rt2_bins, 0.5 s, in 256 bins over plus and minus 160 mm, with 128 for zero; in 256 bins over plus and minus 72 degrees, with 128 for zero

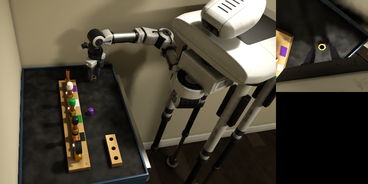R 476 -403 24, 0 0 -100, -91 -42 0, 43. Base. Camera 975 502 923, -49 -54 -69, -82 55 15

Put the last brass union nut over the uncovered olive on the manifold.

0 128 128 122 128 128 128 249 128 128 128
